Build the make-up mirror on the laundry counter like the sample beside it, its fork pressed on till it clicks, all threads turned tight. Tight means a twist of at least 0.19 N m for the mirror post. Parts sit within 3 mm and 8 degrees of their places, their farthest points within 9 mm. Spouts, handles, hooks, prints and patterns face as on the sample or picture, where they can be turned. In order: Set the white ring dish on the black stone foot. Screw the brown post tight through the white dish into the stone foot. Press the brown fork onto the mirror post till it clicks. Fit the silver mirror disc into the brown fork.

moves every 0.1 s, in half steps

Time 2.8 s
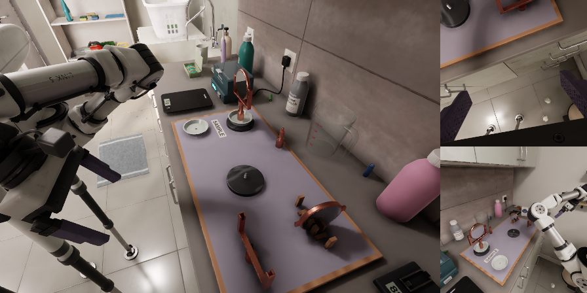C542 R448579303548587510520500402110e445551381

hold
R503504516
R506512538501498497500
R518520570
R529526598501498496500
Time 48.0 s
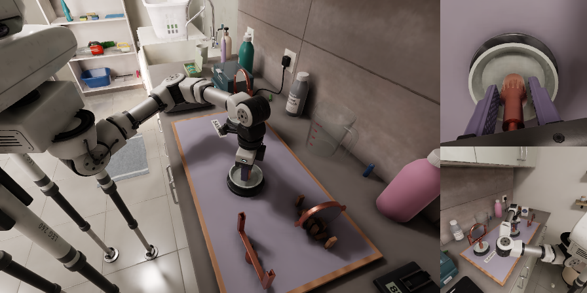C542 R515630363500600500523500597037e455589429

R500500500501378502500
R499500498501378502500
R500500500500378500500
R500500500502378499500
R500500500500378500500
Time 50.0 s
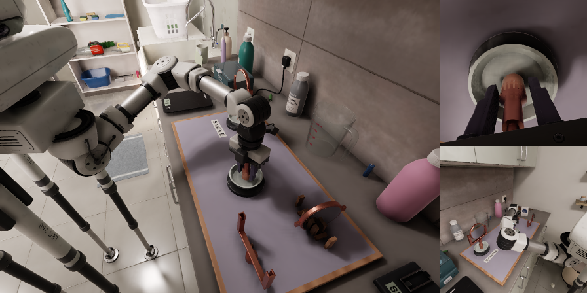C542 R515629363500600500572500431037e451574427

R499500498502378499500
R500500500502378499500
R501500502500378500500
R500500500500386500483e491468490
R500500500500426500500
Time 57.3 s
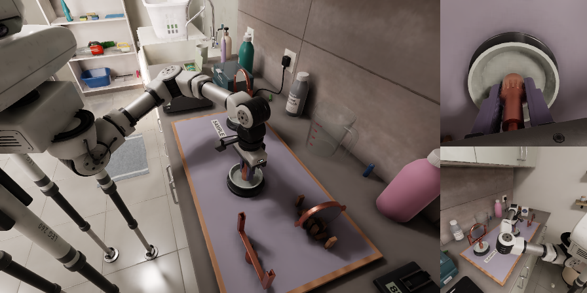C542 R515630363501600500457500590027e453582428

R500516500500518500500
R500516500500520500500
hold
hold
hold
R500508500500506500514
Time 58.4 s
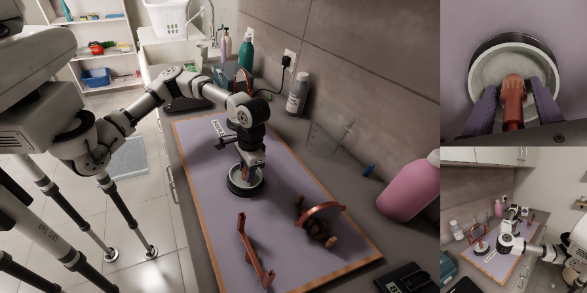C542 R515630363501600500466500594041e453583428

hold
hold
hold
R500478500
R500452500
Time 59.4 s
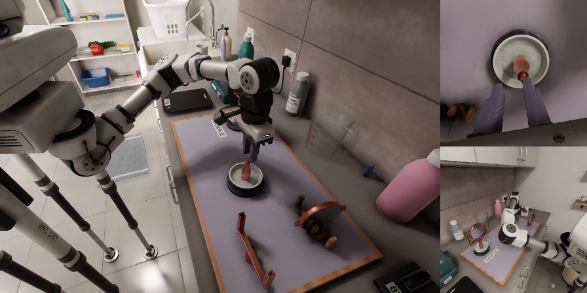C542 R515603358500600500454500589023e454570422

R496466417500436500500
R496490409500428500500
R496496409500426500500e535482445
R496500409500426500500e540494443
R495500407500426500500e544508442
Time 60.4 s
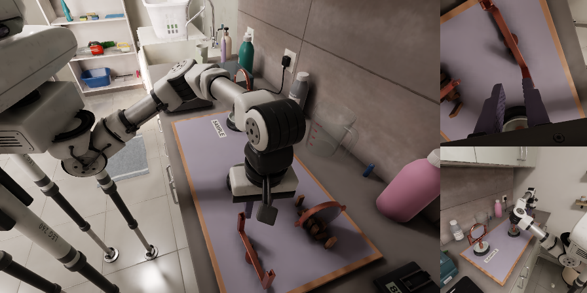C542 R513603311499600500402500483023e472563391

R497556444500456500500e529536467
R498570467498472501500e523540486
R500574481498484501500
R499576492
R497576499
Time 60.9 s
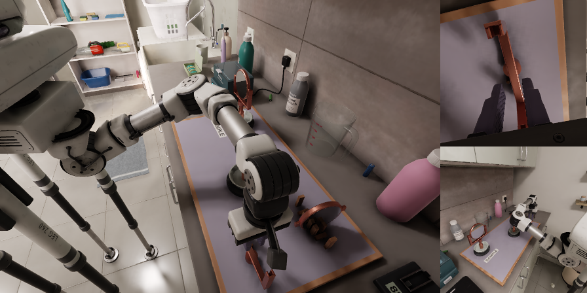C542 R513621304499600500406499465023e478572387

R501566502499500498500
R500552500
R500530500
hold
hold
hold
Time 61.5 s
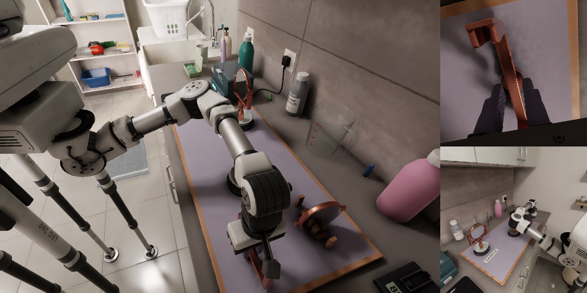C542 R513631304500600500406500465023e479577388

hold
R502506499
R503514497502498499500
R503520497
R502520499
R500514500
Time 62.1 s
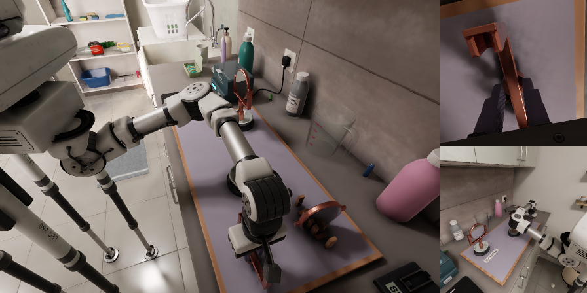C542 R514633304500600501407500464023e479578387

hold
hold
R500504500500500500477
hold
hold
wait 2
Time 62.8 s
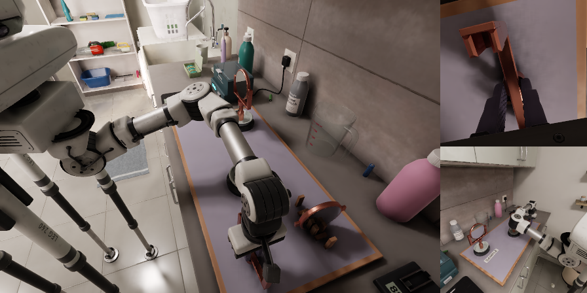C542 R514634304500600500407501464019e479578388

hold
hold
hold
R501482502
R500460506
R502436527
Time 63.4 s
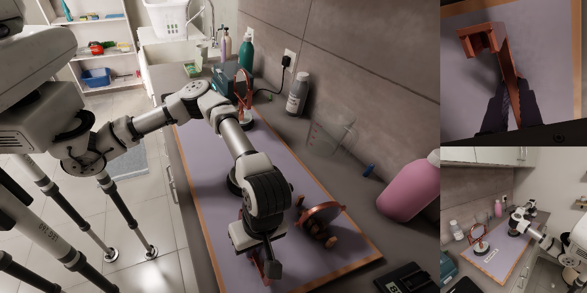C542 R514631304500600500407500464013e479577388

R502428552
R503434575501502502500
R504448591501502502500
R504456597
R503458600500502500500
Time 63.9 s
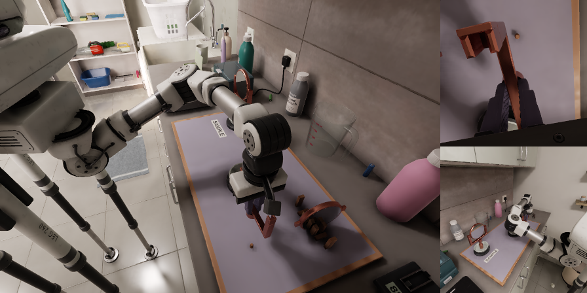C542 R514614326500600500406500465013e471571401

R502458598
R504458597
R504458597
R505460599500502500500
R504464597
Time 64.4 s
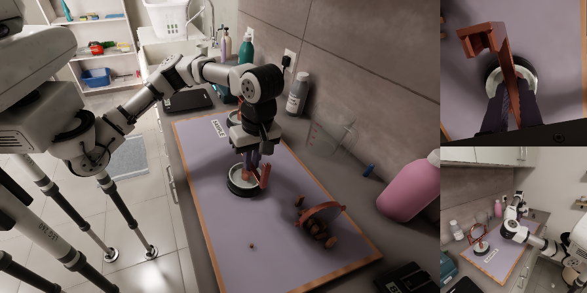C542 R515605349500600500406500466013e459569417

R504474591
R501500563501500502500
R500524532
R501524510
R501510502
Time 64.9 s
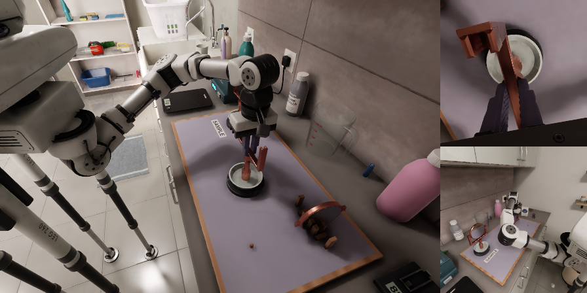C542 R515605363499600500406499467013e453571424

R500502500
hold
hold
hold
R498500501
R497504503
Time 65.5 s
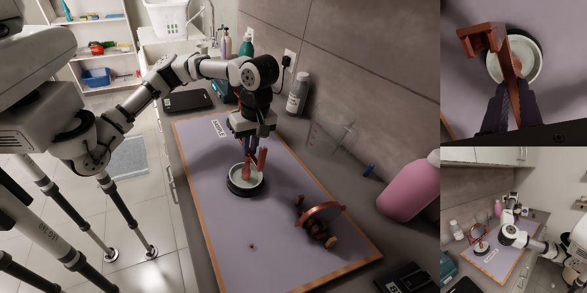C542 R515605363499600500406499467013e453571424

R497508503
R499510503
R500512500
R500512500
R500512500
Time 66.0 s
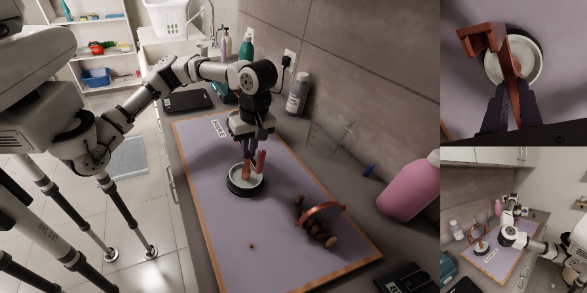C542 R514608363499600500406499467013e453572425

R500510500
R500510500
R501510502
R501512502
R501514502
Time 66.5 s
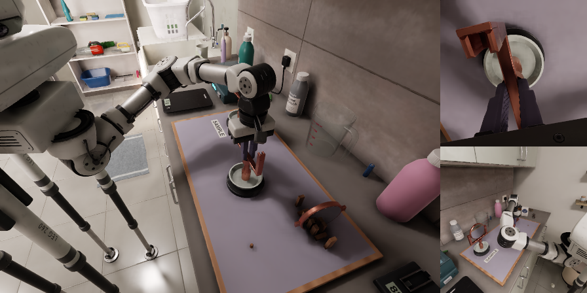C542 R514610363500600500406500467013e453573425

R500518500
R501520502
R501526502
R501530502
R501534502
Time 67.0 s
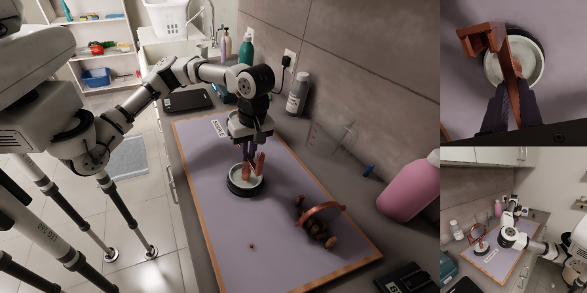C542 R514610363501600500406501467013e453573425

R503502501501500502500
hold
hold
hold
hold
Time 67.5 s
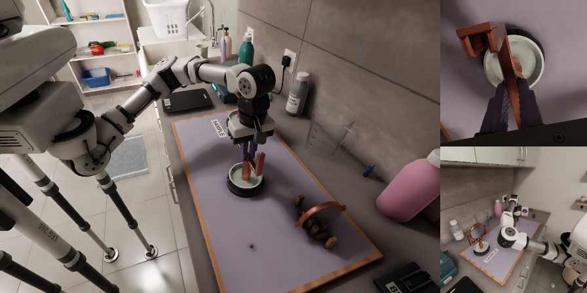C542 R514610363500600500406500467013e453573425

hold
R501500502499500503500
R501496502
hold
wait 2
R500496500500500500514
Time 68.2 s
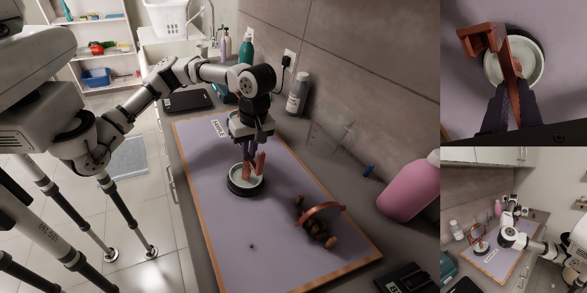C542 R514610363500600500406500467013e453573425

hold
hold
hold
hold
hold
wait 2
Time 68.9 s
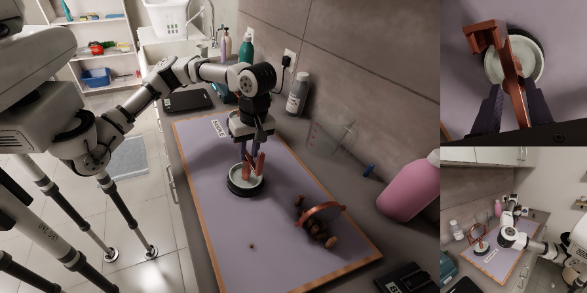C542 R515609363500600500406500467027e453573425

R500476500
R500448500
R501414497500498500500
R506396494501494497512
R524398477504478486500
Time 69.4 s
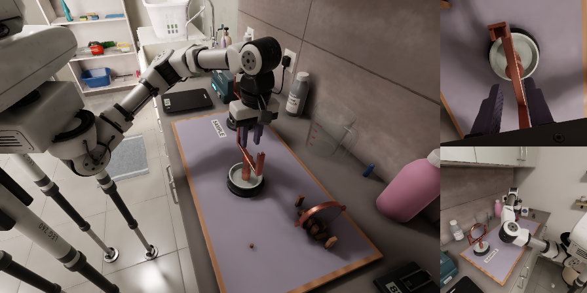C542 R515597363500600500406499466027e453566421

R542416461505460475500
R557450448502444468500e516462453
R566478443500438460500e529490459
R571496439495436458500e539514464
R570498437490436457500e538512462
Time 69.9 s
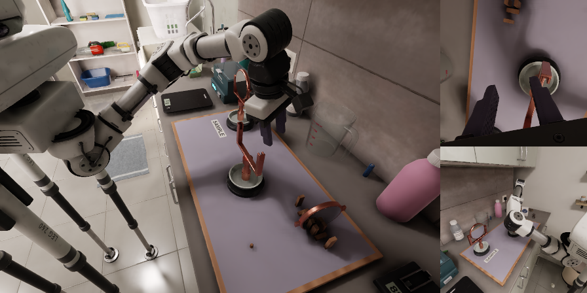C542 R527582352523597507430522431039e458558410

R568498438486438456500e540518462
R568496438483440453500e540518460
R568498438478442452500e543530457
R568498438474442452500e540526454
R566508439470446451500
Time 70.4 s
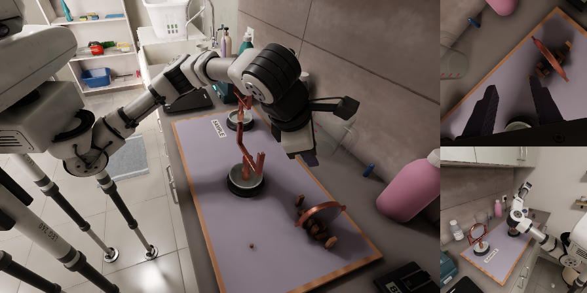C542 R547581335556581516493524403039e469564398

R563520442470452451500e536534461
R549544455475464462500e538556473
R534566468481476473500e533560485
R520578483489488485500
R508580493493494492500
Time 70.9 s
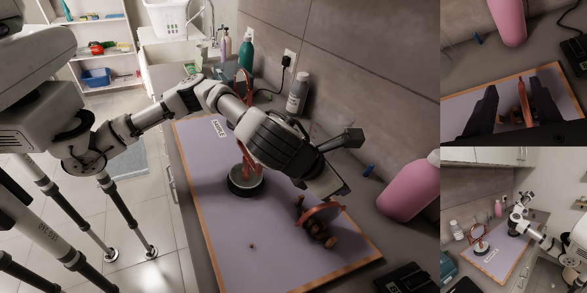C542 R558593325573565520525502403039e477575392

R502582499
R500582500
R500572500e501520510
R498558501e500512506
R498532501
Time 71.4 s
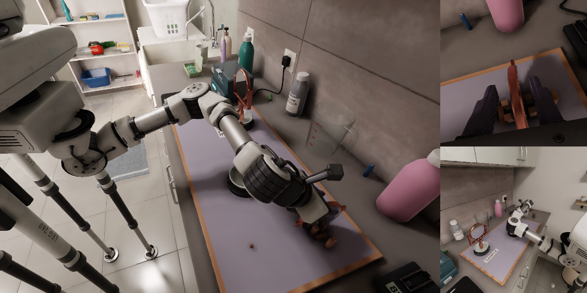C542 R558612325574564520526500404039e478582395

hold
R500502500
R500500500
hold
R504504501
R506510500501500502485
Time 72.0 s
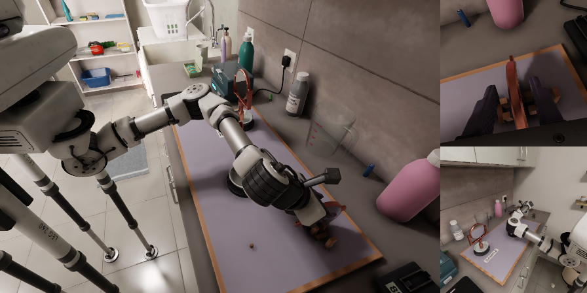C542 R558613325574564520526500403039e478583395

R504514501
R502514499
hold
R500504500
hold
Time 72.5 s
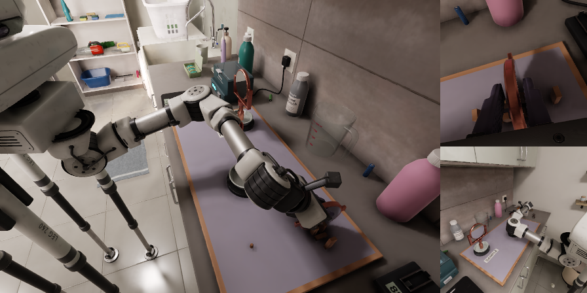C542 R559616325574565521526501403024e478584395

R500500500498500501475
R500500500
hold
hold
R500500500
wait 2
R500476500
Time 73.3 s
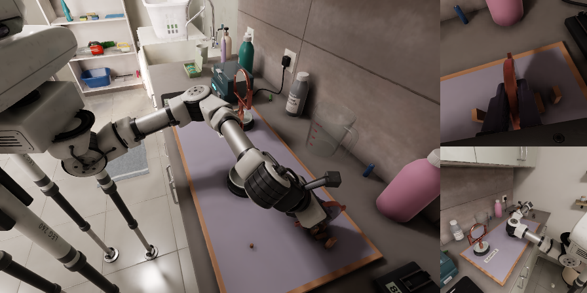C542 R559616325573565520526500403012e478584395

R500448500
R500414500
R498394501
R491384505500508500500
R483386514500518500500
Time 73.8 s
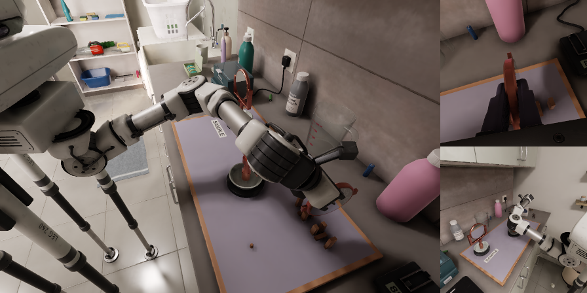C542 R558595325574565519524500403012e476575394

R469400529501534502500
R456420539499550504500
R448444548500560506500
R445462551500562506500
R443472550502562506500
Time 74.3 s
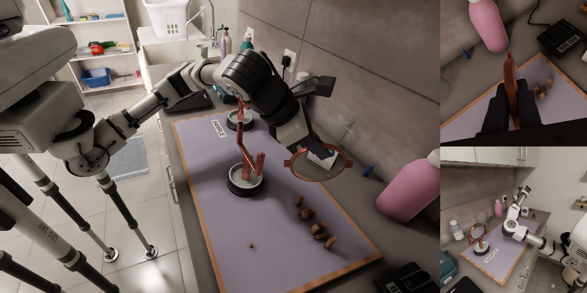C542 R549577334573568491488500401012e464574413

R441474551502562506500
R439472551502564508500
R439472553504564507500
R440472555504564507500e486542528
R438474556504562505500
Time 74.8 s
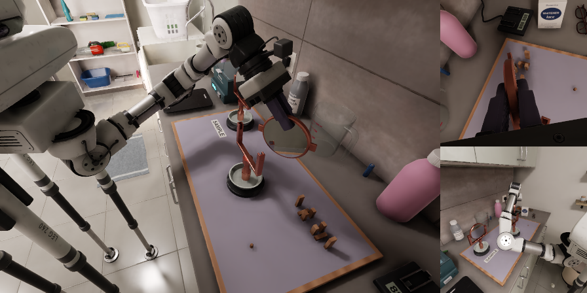C542 R533570347555572457437501422012e456585427

R436474556506562504500
R438480556506562504500
R448514548506552504500
R461554536505540503500e489546518
R479572519503522503500e475540527
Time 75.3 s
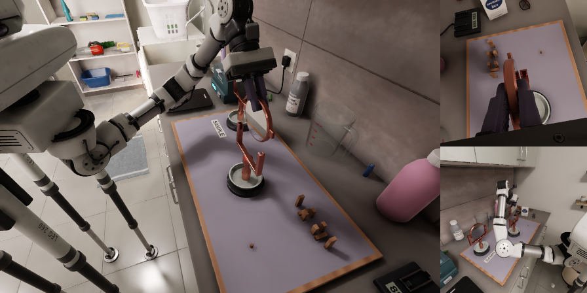C542 R519567360526575440408501461012e454593430

R492562509e478528522
R499536503501502502500
hold
hold
hold
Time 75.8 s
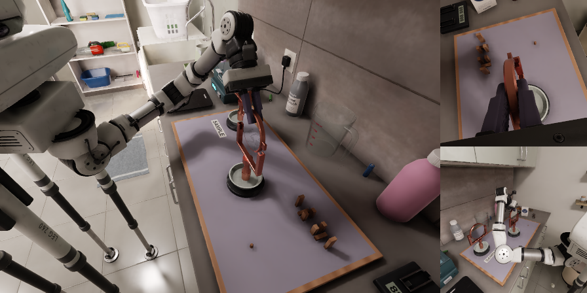C542 R517578361521576439405500468012e451597433

R495502497
R491506497
R491508499
R494510500
R498510501
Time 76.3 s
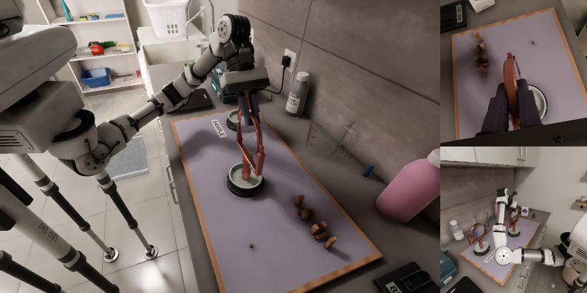C542 R515580361521576439405500468012e450598434

R500510500
R500510500
R500510500
hold
hold
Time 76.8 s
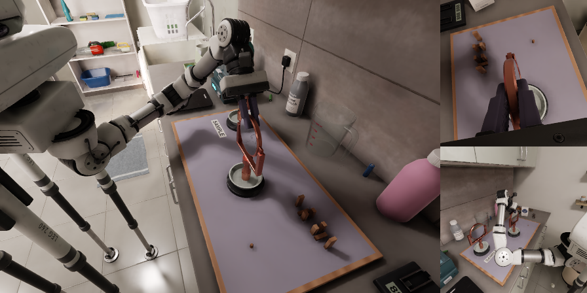C542 R515581361521576438405500468012e450600434

R500502500
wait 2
R500508500
R500516500
R500520500
R500522500
R500522500
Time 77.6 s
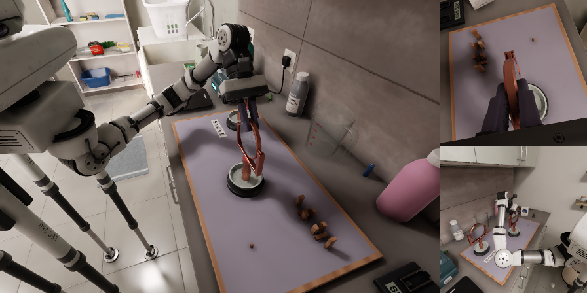C542 R515585361521576439405501468012e449602435

R500522500500502500500
R500526500
R502532499
R502534499
hold
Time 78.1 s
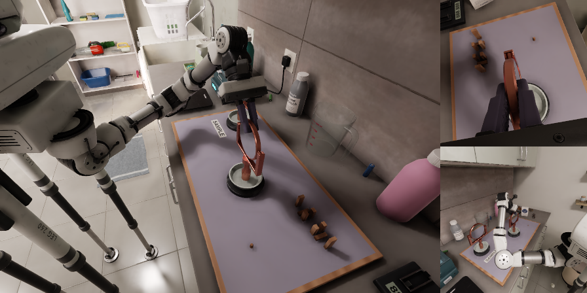C542 R515585361522576439405502468012e449603435

hold
R502516499
R502500499501502504524
R502498499
R501496502
R496482508
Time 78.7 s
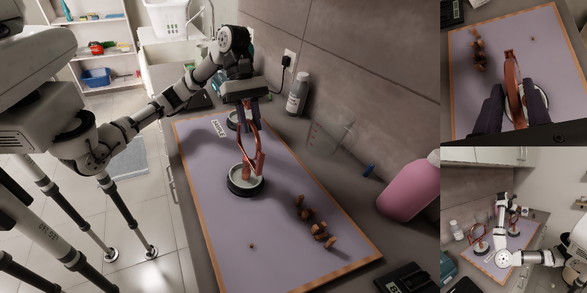C542 R515585361521576439405501469032e449602435

R493462517499500498500
R488438529
R484426537499498498500
R487432531
R491452524e485462505
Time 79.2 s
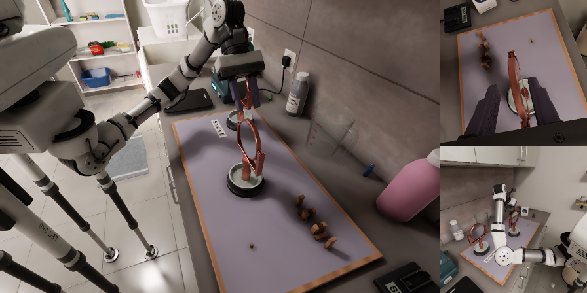C542 R512570368522576438405502468036e447593435

R497476511e487472504
R499492504
hold
R500500500
hold
